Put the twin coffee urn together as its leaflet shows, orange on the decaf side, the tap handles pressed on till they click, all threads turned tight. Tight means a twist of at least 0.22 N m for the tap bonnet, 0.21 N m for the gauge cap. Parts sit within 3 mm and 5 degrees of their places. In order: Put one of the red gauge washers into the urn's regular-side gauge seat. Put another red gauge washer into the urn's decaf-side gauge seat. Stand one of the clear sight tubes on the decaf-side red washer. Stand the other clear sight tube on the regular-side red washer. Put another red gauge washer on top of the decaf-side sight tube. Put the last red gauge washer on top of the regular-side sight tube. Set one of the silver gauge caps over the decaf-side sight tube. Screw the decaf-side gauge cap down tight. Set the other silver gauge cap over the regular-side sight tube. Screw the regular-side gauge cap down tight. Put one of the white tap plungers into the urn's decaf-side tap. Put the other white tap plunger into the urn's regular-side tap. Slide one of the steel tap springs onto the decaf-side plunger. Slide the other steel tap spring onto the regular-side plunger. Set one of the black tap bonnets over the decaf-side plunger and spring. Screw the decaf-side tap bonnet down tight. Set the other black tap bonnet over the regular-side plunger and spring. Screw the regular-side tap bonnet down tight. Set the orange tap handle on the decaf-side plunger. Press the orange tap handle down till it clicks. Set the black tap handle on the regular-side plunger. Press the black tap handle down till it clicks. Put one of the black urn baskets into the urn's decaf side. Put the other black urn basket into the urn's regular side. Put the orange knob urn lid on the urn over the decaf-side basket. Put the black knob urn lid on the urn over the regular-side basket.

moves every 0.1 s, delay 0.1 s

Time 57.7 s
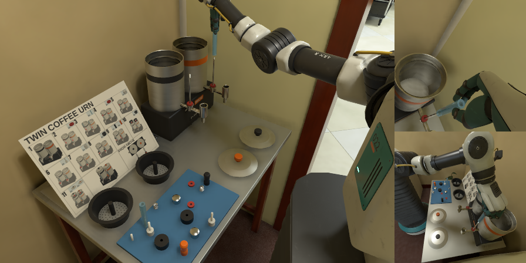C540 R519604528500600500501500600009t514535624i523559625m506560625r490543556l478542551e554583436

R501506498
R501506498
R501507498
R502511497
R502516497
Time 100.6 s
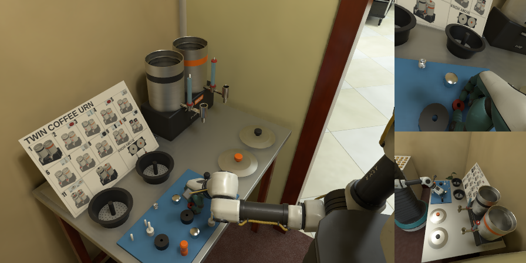C540 R497705401481598491457501590011t518526607i518560608m506544566r490540559l479540553e591648353

R499467514m500500502r500501501
R499456525
R499449535
R499446541
R499446544
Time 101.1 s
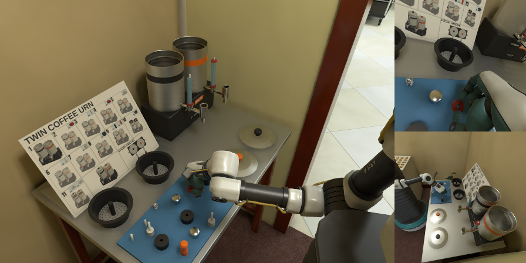C540 R497690409481598491457500590011t517525607i519559608m506544568r490541560l478541554e592646363

R499446545
R499446546
R499448546
R499449548501502500500
R499452549501504500500
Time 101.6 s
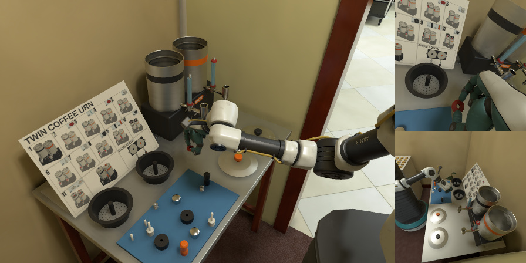C540 R496664432481598491457501590011t517525607i519559608m506544568r490541560l478541554e592634389

R499453552500506500500
R499455554500507500500
R499458556500508500500
R499461556501507500500
R499464559501507500500
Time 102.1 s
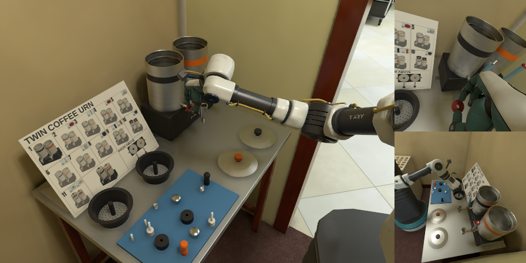C540 R496643458481598492466501594011t517525607i519559608m506544568r490541560l478541554e584618404

R499468559501507500500t499503498
R499474555501506500500m500500499r500501499l500500499
R499480548501504500500t500504498i501495498m500501498r500501498
R499489538501503500500i501494497m500500497l500500498
R500499526m500500497r500501498l500501498
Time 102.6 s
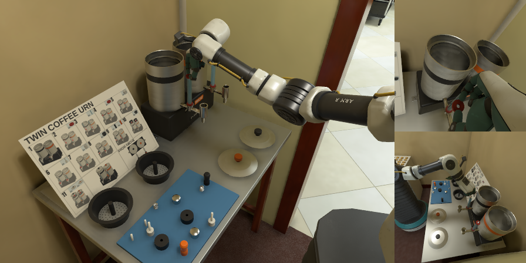C540 R495629486480598494475501597011t517526607i518559609m506544567r490542559l478541554e564604408

R500504514m500501497r500501498
hold
Ri501494497
Rt499501499i500496498m500500501
Rm500499503r500499502l501499501
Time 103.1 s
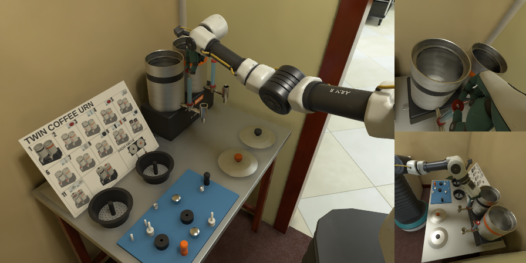C540 R495630494480598494477501597011t517527607i518560609m506545563r490543557l478542552e556596407

Rm500499504l501499502
Rr500499503
R502498497
R503497496
R503497497
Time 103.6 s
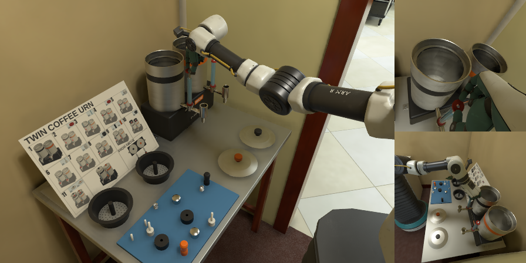C540 R494630494480598495477500597011t517526607i518560609m506544567r490542560l479541554e557597407

hold
hold
hold
R502499498
R503501499
R503504499
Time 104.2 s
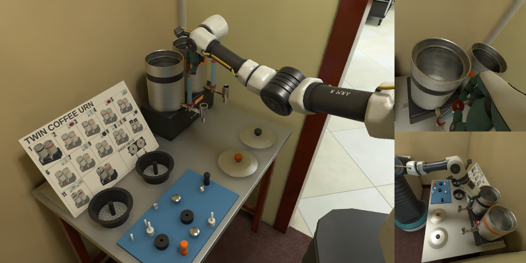C540 R495630494480598495477500597011t517526607i518560609m506544567r490542560l479541554e557597407

R503506498
R502507498
R501507498
R501508498
R501509497
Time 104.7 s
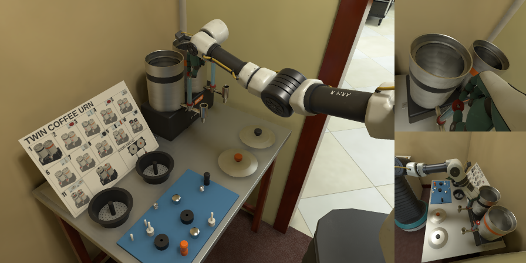C540 R495634494480598495477500597011t517526607i518560609m506544567r490542560l479541554e558598407

R502506497
hold
R502498498
hold
hold
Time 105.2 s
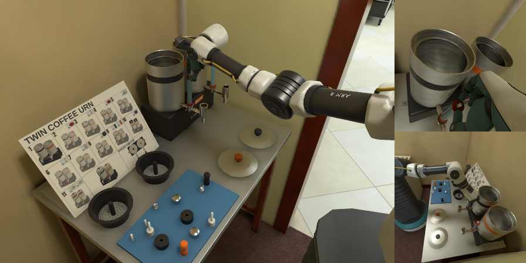C540 R495637494480598495477500597011t517526607i518560609m506544567r490542560l479541554e558599407

Rt500500499i501498499
Rt500500501i500499500
Rt500498500i500502500
Rt499496500i499505500
Rt499492499i498514499m500500502r500500502l500499501
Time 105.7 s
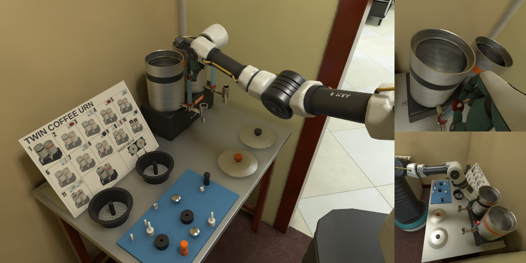C540 R495637494480598495477500597011t517526608i518560609m506544567r490542560l479541554e558599407

Rt500495500i499512499m500499504
Rt500500499i499507499m500499505r500500503l500500502
Rt501502500m500500505l500500502
Rr500500502
Rr500500502l500500502
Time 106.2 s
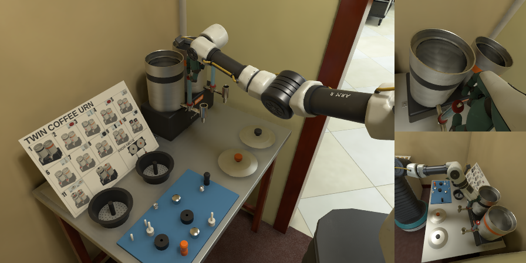C540 R495637494480598495477500597022t516521607i517572608m506543572r490542563l478540556e558599407

hold
Rr500499501l500500502
R501492498r500499501
R501483498
R506477496r500499501
R514480490l501499501
